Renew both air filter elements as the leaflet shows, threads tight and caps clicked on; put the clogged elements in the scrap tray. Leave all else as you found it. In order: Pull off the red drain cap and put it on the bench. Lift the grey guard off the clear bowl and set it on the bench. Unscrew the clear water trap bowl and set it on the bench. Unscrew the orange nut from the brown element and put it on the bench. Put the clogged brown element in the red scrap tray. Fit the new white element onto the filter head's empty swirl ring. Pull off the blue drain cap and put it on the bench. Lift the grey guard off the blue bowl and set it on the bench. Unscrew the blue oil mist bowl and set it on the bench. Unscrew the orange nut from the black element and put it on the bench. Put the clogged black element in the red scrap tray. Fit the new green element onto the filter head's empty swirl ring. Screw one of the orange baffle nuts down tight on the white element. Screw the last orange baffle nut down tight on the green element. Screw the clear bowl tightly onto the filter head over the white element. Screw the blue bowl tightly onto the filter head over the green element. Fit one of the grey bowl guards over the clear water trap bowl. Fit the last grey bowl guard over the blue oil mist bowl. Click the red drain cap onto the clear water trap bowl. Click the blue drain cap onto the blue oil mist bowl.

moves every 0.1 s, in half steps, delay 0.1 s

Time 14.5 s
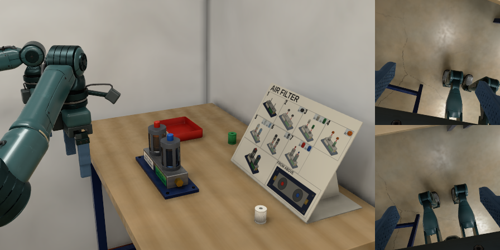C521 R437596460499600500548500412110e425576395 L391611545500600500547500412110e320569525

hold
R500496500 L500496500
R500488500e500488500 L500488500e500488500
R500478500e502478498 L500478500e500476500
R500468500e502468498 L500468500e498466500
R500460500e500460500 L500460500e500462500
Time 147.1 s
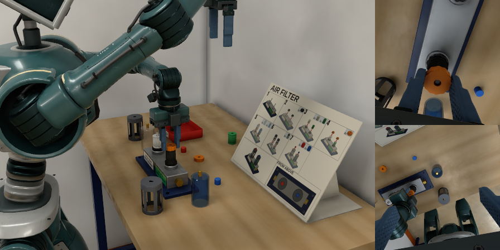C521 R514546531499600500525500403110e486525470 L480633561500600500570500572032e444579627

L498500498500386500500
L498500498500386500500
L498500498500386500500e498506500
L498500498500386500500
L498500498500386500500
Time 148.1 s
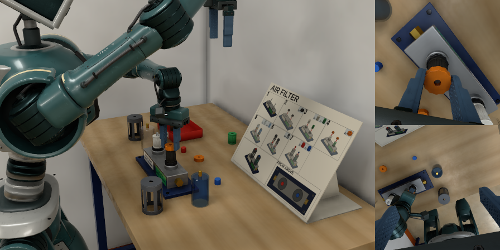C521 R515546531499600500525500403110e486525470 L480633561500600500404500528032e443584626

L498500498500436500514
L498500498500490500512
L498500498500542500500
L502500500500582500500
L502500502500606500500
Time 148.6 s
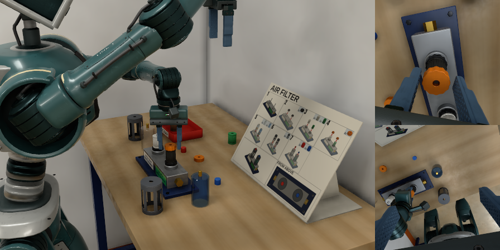C521 R514546531500600500525500403110e486525470 L480633561500600500403500524044e443584626

L500500502500614500500
L500500500500616500500
L500500500500616500500
L500500500500614500500e502484502
L500500500500614500500
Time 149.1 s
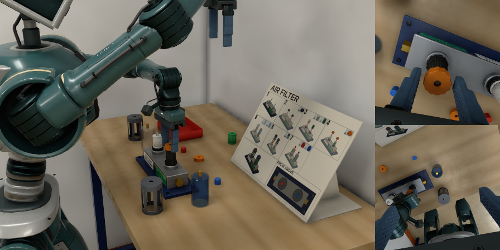C521 R514546531500600500525500403110e486525470 L480633561499600500477500597044e444581626

L500498500500616500500
L500500500500616500500
L500500500498616500500
L500500500498614500500
L500500500500614500500
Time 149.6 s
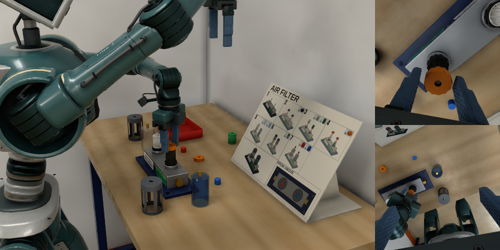C521 R514546531499600500525500403110e486525470 L480633561499600500569501572044e444579627

L500500500500616500500
L500500500500616500500e502488500
L500500502500616500500
L500500500500616500500
L500500500500616500500
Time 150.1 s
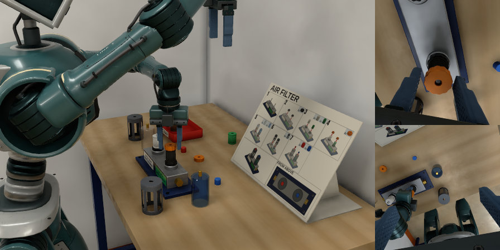C521 R514546531499600500525500403110e486525470 L480633561500600500596500471044e444577627

L500500500500612500500
L500500500500594500500
L500500500500564500460
L500500500500512500460
L500500500500458500460
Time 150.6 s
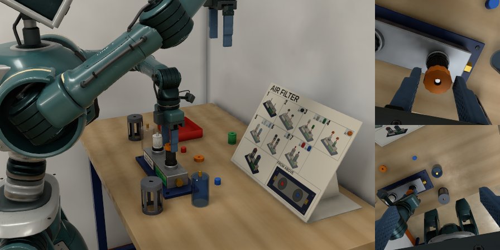C521 R514546531499600500525500403110e486525470 L480633561500600500545500411036e444576627

L500500500500418500500e502500498
L500500500500394500500
L500500500500386500500
L500500500500384500500
L500500500500384500500e500502500
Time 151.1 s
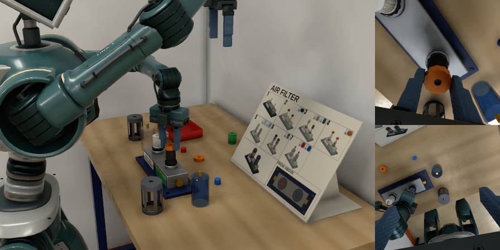C521 R514546530499600500525500403110e486525470 L480633561500600500599500488034e444578627

L498500500500384500500
L498500500500384500500
L498500500500384500500
L498500500500386500500
L498500500500386500500
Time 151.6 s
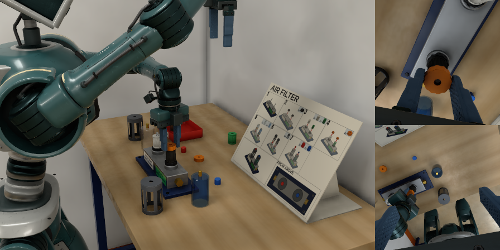C521 R514546531499600500525500403110e486525470 L480633561500600500555500583034e444580626

L496500501500384500500
L496500501500384500500e500504498
L496500499500386500500
L496500499500384500500
L496500499500384500500
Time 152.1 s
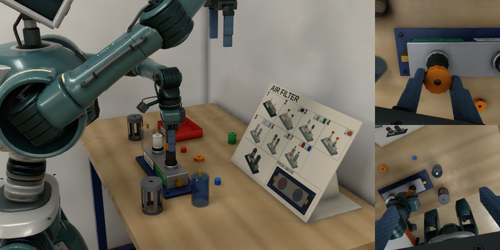C521 R515546531499600500525500403110e486525470 L480633561500600500461500592034e444582627

L498500498500386500500
L498500498500384500500e502502498
L498500498500388500500
L497500496500406500500
L497500496500432500500
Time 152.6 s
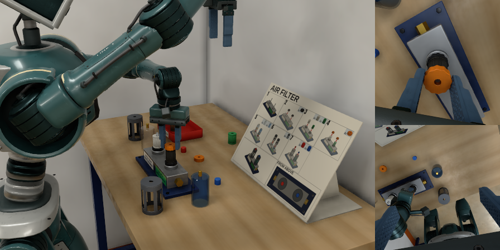C521 R514546531499600500525500403110e486525470 L480633561500600500400500502034e443584626

L497500496500462500500
hold
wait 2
L500500500500500500500
hold
hold
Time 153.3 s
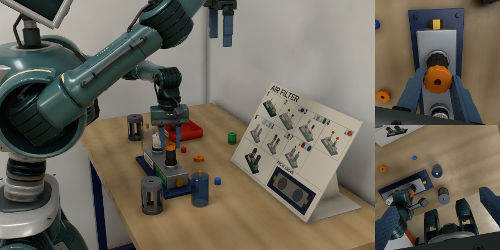C521 R514546530500600500525500403110e486525470 L480633561500600500401500484034e443584626

hold
L500500498498528500515
L499500496498558500510
L500500498500584500500
L500500500500602500500
L500500500500608500500
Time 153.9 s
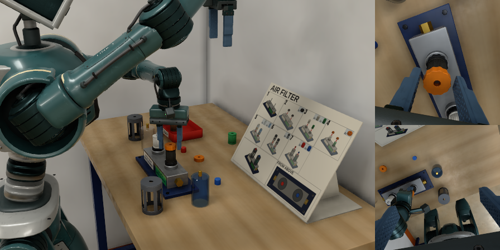C521 R514546531499600500525500403110e486525470 L480633561499600500410500543044e444584626

L500500500500610500500
L500498500500612500500
L500498500500612500500e501486504
L500500500500612500500
L500500500500612500500
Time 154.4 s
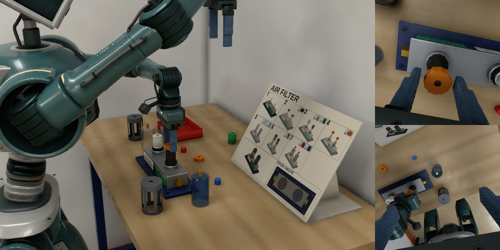C521 R514546531499600500525500403110e486525470 L480632561500600500482500598044e444581626

L500500500498612500500
L500500500498612500500
L500500502500610500500
L500500500500610500500e501484504
L500500500500612500500
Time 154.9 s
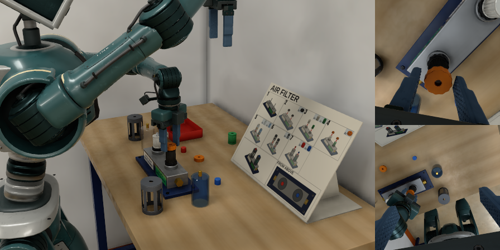C521 R514546531499600500525500403110e486525470 L480633561499600500583501555044e444578627

L500500500500612500500
L500500500500610500500
L500500500500612500500
L500500500500612500500
L500500500500612500500
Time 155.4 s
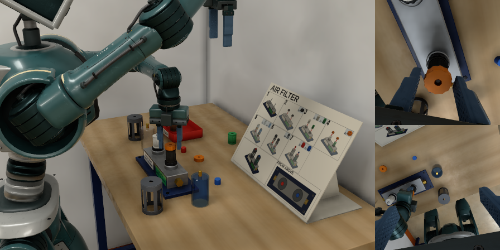C521 R514546531499600500525500403110e486525470 L480633561500600500593500463044e444577627

L500500500500612500500
L500500500500612500500
L500500500500612502500
L500500500500608502500e502490500
L500500500500590500500
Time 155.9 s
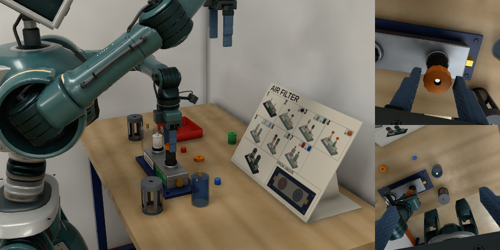C521 R514546531500600500525500403110e486525470 L480633561499600500513500401044e445575627

L500500500500562500460
L500500500500510500460
L500500500500458500460
L500500498500420500500
L500500500500398500500
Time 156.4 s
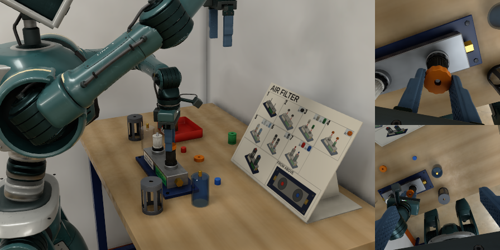C521 R514546531499600500525500403110e486525470 L480633561500600500500500400032e445575627

L500500500500390500500e500500500
L500500500500388500500
L500500500500388500500
L500500500500390500500
L500500500500388500500
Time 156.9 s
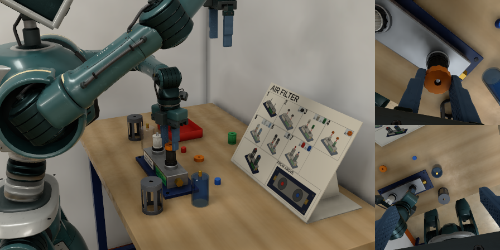C521 R514546531499600500525500403110e486525470 L480632561499600500587500450032e444577627

L500500500500388500500
L498500500500388500500
L498500500500388500500e500504498
L498500500500388500500
L498500500500388500500
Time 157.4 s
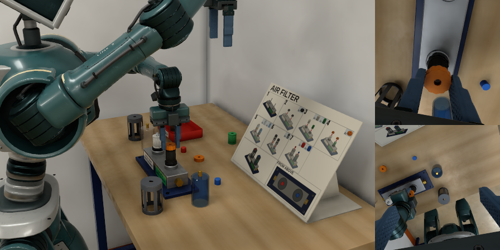C521 R514546531499600500525500403110e486525470 L480632561500600499580500560032e444579627

L498500500500388500500
L498500500500388500500e500500500
L498500500500388502500
L498500500500388502500
L498500498500388500500
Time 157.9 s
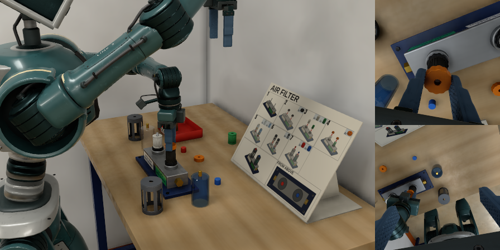C521 R514546531499600500525500403110e486525470 L480632561500600500496500600032e444580627

L498500498500390500500
L498500498500390502500
L498500498500388502500
L498500498500388500500
L498500498500392500500e500502500
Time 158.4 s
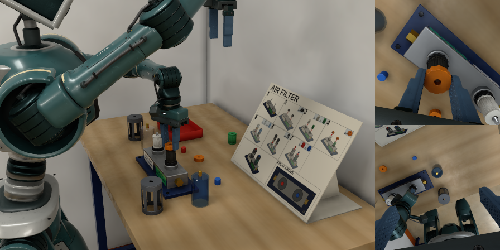C521 R514546531499600500525500403110e486525470 L480632561500600500407500536032e443584626

L498500498500410500500
L498500498500432500500
L498500498500462500500
hold
hold
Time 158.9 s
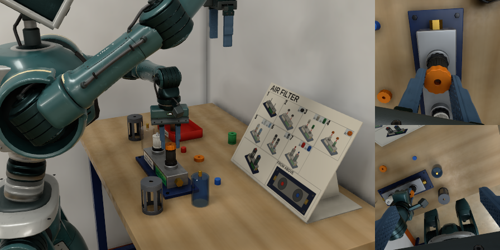C521 R514546531499600500525500403110e486525470 L480632561500600500401500484032e443584626

L500500498500528500515
L500500498500558500512
L498500498500584500500
L500500500500602500500
L502500500500610500500
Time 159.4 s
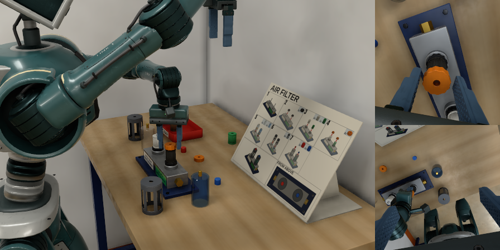C521 R514546531500600500525500403110e486525470 L480632561500600500405500532044e444583626

L500500500500610500500
L500500500500612500500
L500500500500612500500
L500500500500610500500e502484502
L500500500500612500500
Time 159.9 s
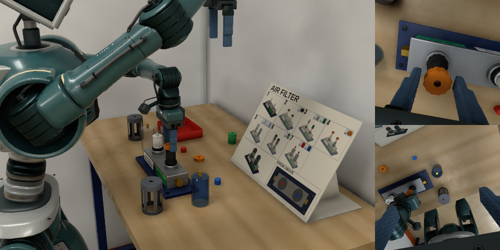C521 R514546531499600500525500403110e486525470 L480632561500600500482500598044e444580627

L500498500500612500500
L500500500500612500500
L500500500500612500500
L500500500500610500500
L500500500500612500500
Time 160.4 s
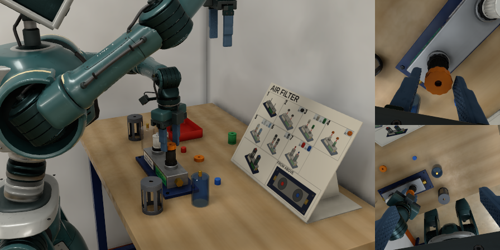C521 R514546531499600500525500403110e486525470 L480632561500600500577500564044e444579627

L500500502500612500500
L500500502500612502500
L500500500500612502500e502488500
L500500498500612500500
L500500498498612500500
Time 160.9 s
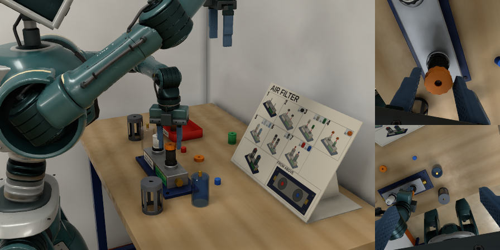C521 R514546531500600500525500403110e486524470 L480632561500600500589500454044e444576627

L500500500500612500500
L500500502500612500500
L500500500500612500500
L500500500500608500500
L500500500500590500500
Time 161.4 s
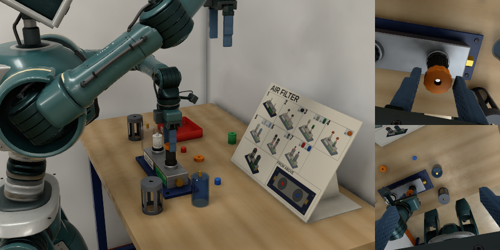C521 R514546531499600500525500403110e486525469 L480632561500600500504500400044e444575627

L500500500500562500460
L500500500500512500460e502490500
L500500500500460500460
L500498500500420500500
L500498500500398500500
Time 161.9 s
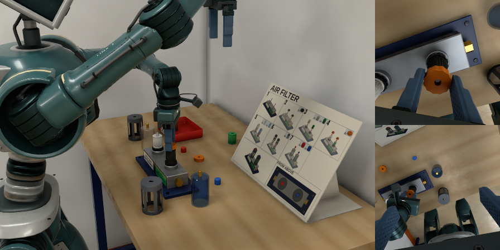C521 R514546531499600500525500403110e486525470 L480632561500600500510500400034e444575627

L500498500500390500500
L500498500500388500500
L500498500500388500500
L500498500500388500500
L500498500500388500500e500500500
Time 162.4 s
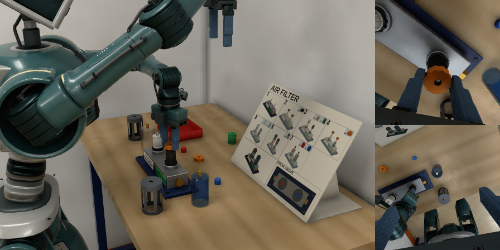C521 R514546531499600500525500403110e486525470 L480632561500600500587500450034e444577627

L500498500500388500500
L498496500500388500500
L498496500500390500500
L498496500500388500500
L498496500500388500500
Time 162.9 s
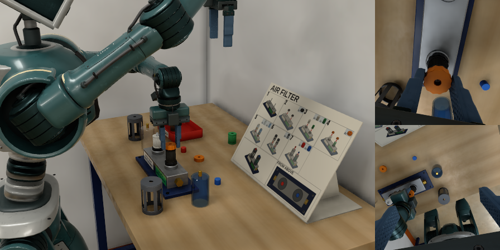C521 R515546531499600500525500403110e486525470 L480632561500600500586500551034e444579627

L498496500500388500500
L498496500500388500500e500500500
L498496500500388500500
L498496500500388500500
L498496498500388500500
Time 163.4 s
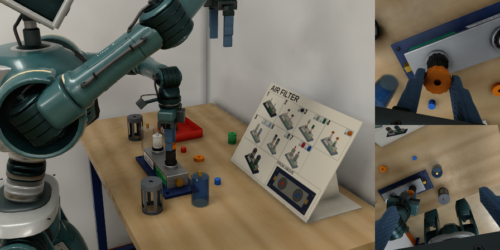C521 R515546531499600500525500403110e486525470 L480632561500600500485500599034e444580627

L498496498500390500500
L498494498500390500500
L498494498500388500500e502500498
L498500500500388502500
L498500500500392502500
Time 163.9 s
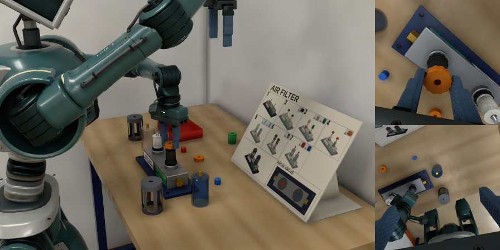C521 R514546531500600500525500403110e486525470 L480631561500600500411500545034e444582626

L500500498500410500500
L500500498500432500500
L500494498500462500500
L500488500
hold
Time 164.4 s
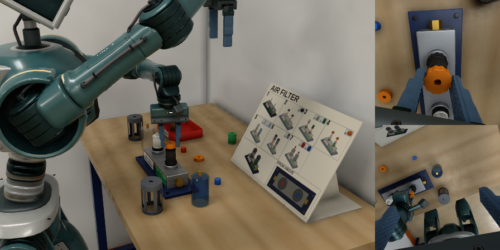C521 R514546531499600500525500403110e486525470 L480630561500600500401500484034e444583626

L500496500
hold
L500500500
L500500500500502500500
L505494503500514500500
L515492508500530500500
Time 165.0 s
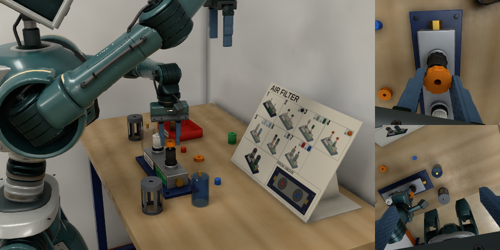C521 R514546531499600500525500403110e486525470 L480630561500600500401500487034e444583626

L535506521500546500500
L557526531500558500500
L572546541500564500500
L579558544500564500500
L579566544500564498500
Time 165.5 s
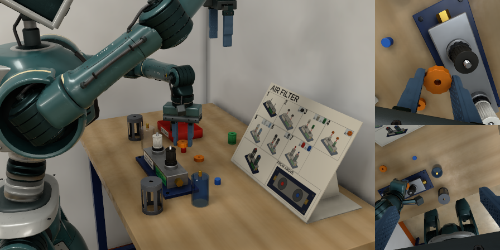C521 R514546531500600500525500403110e486525470 L494636569499600500407499536034e445584625

L576570542500564498500
L570576537500564498500
L559578532500566498500
L539568523500564498500
L522556513500562498500
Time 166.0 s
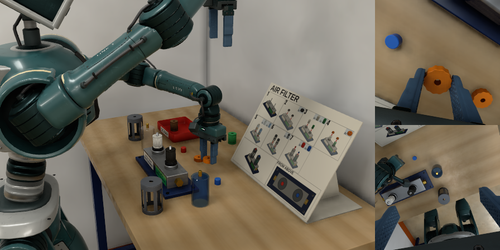C521 R514546531500600500525500403110e486525470 L513657579499600499449500586034e450590618

L511536505500552498500
L502522502500540498500
L500510500500522498500
L500506500
hold
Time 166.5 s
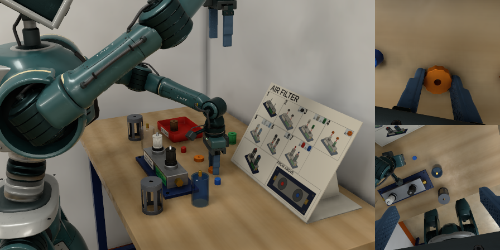C521 R514546530500600500525500403110e486525470 L514662580500600499477501597034e451591617

hold
L500500500500500500500
hold
hold
hold
L500500500500500500514
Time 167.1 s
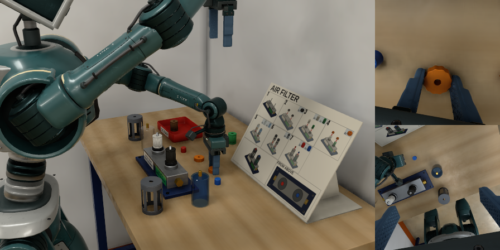C521 R514546531499600500525500403110e486525470 L514662580500600499478501597035e451591617

hold
hold
hold
L500496500500504500500
L500484500500514500500
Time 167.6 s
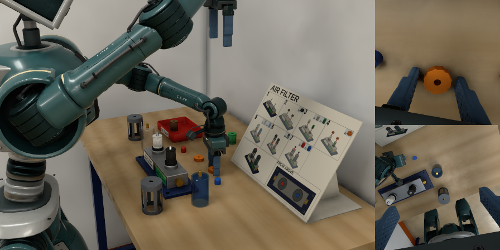C521 R514546531499600500525500403110e486525470 L514662580500600499480501598048e451591617

L494462497500526500500
L478434489500538500500
L461416479500546500497
L441412468500548500500
L426414460500550502500
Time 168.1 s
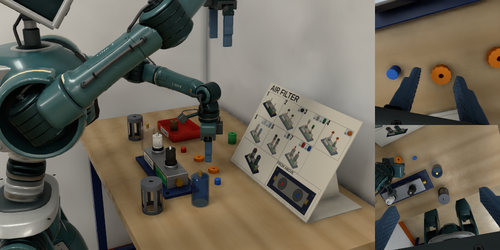C521 R514546531499600500525500403110e486525470 L504642574500600500520500598045e448583623

L417422455500550502500
L415432451500548502500
L415446453500548502500
L426468460500550502500
L448502471500550502500
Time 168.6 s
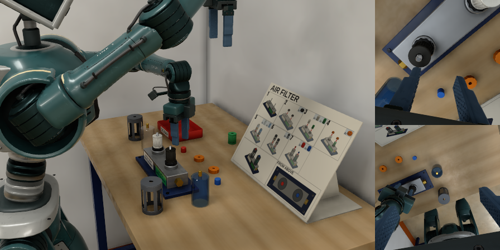C521 R514546530499600500525500403110e486525470 L484628563500600500559499581045e444577627

L469532482500548502500
L487552492498548502500
L498552498498546500500
L500540500500536500500
L500522500500524500460
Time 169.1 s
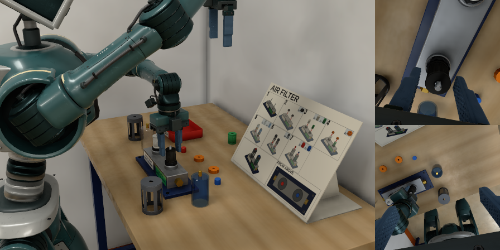C521 R514546531499600500525500403110e486525470 L480639561500600500587500550045e444582627

L500510500500512500460
L500502500500504500460
L500500500500500500466
hold
hold
hold
